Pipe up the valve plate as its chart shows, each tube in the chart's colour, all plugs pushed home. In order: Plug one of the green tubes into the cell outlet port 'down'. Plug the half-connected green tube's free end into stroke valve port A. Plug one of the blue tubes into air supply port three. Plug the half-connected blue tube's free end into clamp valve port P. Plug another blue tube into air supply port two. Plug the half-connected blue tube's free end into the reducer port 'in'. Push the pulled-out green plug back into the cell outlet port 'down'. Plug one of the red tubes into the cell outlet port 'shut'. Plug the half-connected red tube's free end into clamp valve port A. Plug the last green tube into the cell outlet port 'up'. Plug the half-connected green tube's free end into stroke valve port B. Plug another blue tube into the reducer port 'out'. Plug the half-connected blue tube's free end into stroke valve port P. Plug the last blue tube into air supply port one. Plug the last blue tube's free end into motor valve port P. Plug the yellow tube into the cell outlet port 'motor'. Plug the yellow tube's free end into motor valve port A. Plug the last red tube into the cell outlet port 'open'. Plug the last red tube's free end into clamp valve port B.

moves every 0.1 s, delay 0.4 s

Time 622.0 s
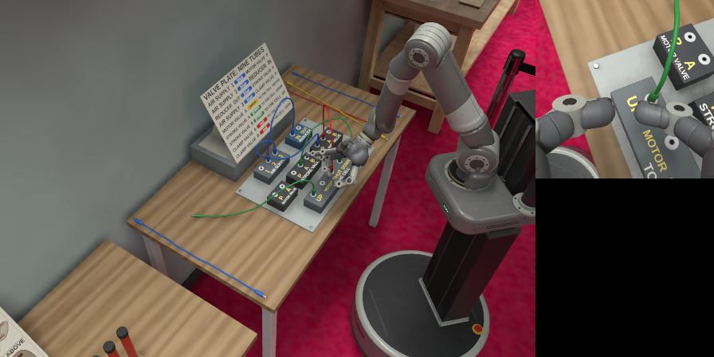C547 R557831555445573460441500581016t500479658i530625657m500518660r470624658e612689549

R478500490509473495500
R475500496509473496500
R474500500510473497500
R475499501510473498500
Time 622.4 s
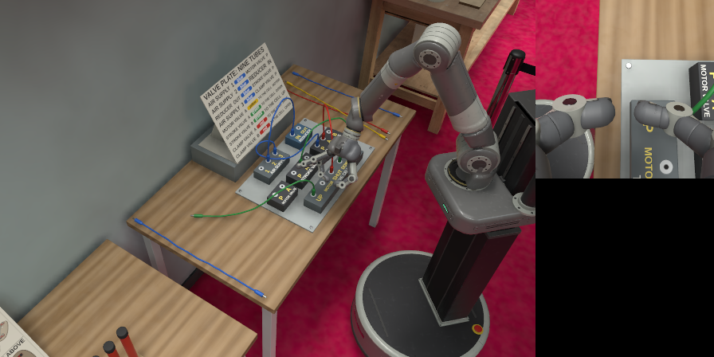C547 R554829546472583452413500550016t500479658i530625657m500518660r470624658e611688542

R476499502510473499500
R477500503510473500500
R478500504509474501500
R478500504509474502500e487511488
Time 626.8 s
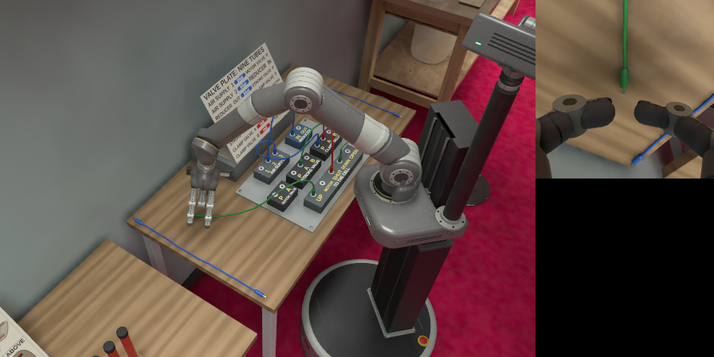C547 R443844544486599501493500400016t500479658i530625657m500518660r470624658e524710526

R499513500499500504500 B500500500
R497527501498500509500
R497538502497499513500
R498541501496499515500
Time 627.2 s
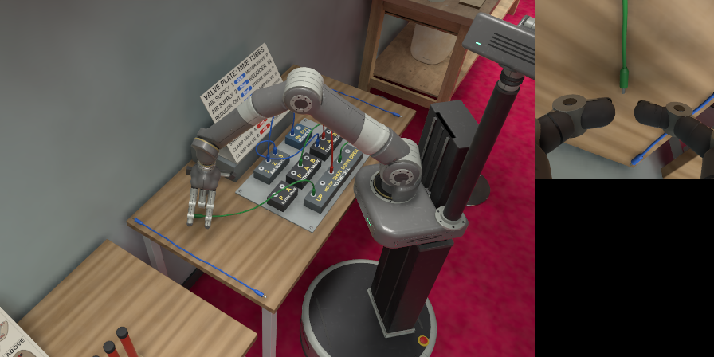C547 R443844544486599501493500400016t500479658i530625657m500518660r470624658e524710526

R499539501496500513500
R499533501497500509500
R500525500499500505500
R500516499
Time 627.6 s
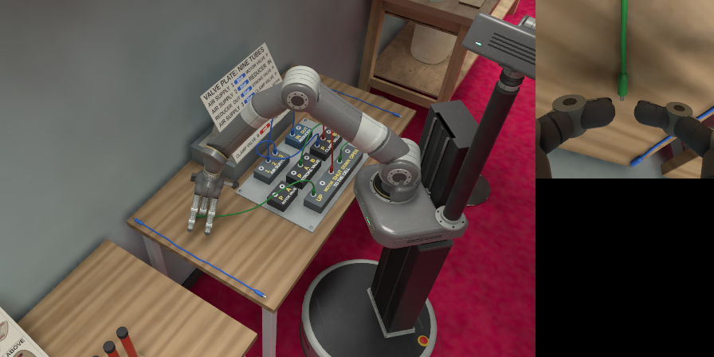C547 R441859544470595497494495400016t500479658i530625657m500518660r470624658e522715536

R500508499
hold
hold
Rt500503501m500496500
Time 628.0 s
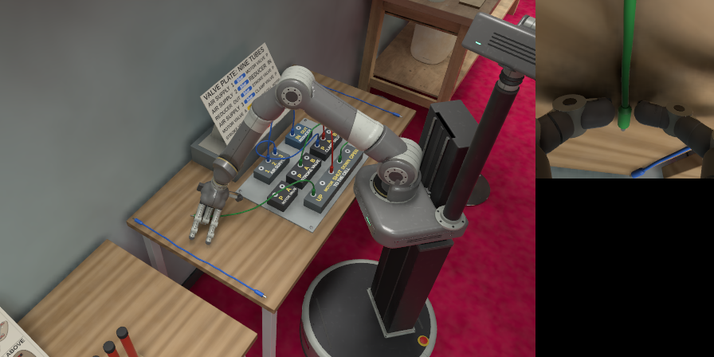C547 R441871544463593495494493400016t500479658i530625657m500518660r470624658e519723545

Rt500504501m500495500
hold
Rt500504500m500495500
Rm500495500
Rt500503500m500495500
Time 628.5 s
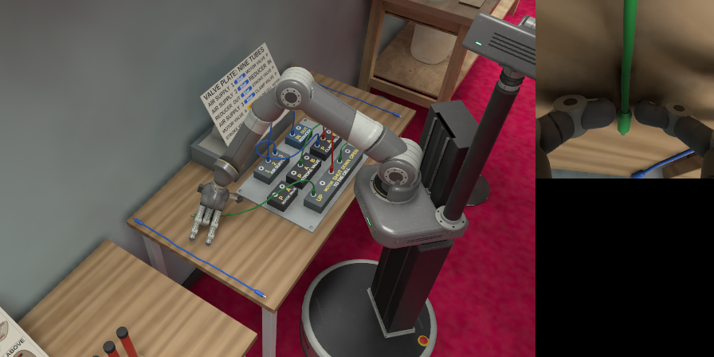C547 R441871545462592496494493400013t500481657i530625657m500517660r470624658e519723545

Rt500503501m500495500
Rt500503501m500495500
Rt500504501m500495500
Rt500504500m500494499
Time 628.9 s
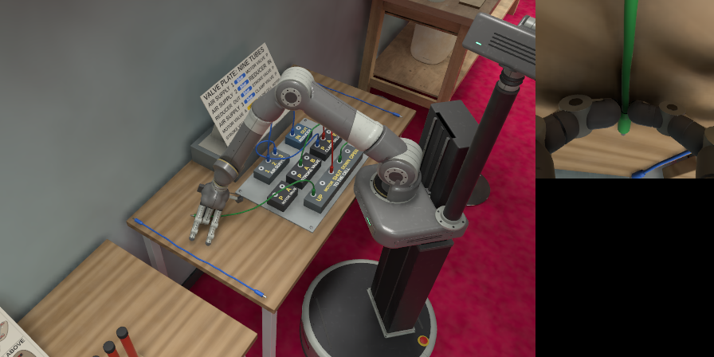C547 R441871545462592496494493400003t500485657i530625657m500511660r470624658e519723545

Rt500504498m500493496
Rt500510494i500496503m500482488r500497503
R500503499t500517489i500493506m500473480r500493506
Rt500518488i500492507m500471478r500490508
